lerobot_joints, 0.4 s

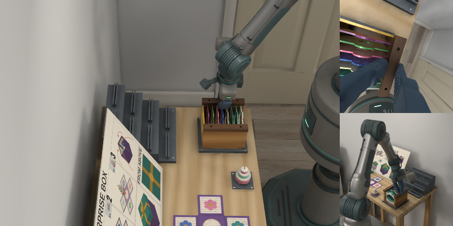R joints -22 27 118 -27 45 -141, 470 94 912, 3 -34 -94, 6 -94 34, 20. Torso joints 158. Camera 576 1346 2122, 3 -69 -72, -100 -7 2
{"j1.pos": -22.3, "j2.pos": 26.6, "j3.pos": 117.9, "j4.pos": -27.1, "j5.pos": 44.9, "j6.pos": -140.6, "grip.pos": 22, "t1.pos": 157.9}

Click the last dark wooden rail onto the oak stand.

{"j1.pos": -22.4, "j2.pos": 26.2, "j3.pos": 118.0, "j4.pos": -27.2, "j5.pos": 45.3, "j6.pos": -140.4, "grip.pos": 0, "t1.pos": 158.3}
